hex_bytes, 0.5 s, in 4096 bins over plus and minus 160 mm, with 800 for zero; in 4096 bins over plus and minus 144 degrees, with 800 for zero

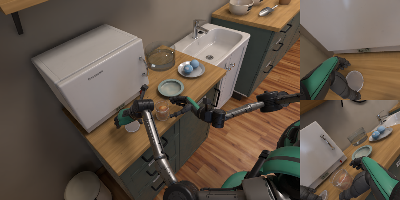R 33 660 573, -96 29 7, 7 0 100, 88, tips 15 -5 124, 21 98 126, 4 98 126, -13 99 122, -28 99 105. L -173 681 519, 4 98 21, 98 0 -19, 86, tips 15 4 124, 21 -97 126, 4 -97 125, -13 -98 122, -27 -98 106. Camera 727, -8 72 69, 99 11 0

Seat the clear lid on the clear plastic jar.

7E17FAA118008008001718008008008008008008008008008008008008008008007BA7EC96380076C7FF193800800800800800800800800800800800800800800800
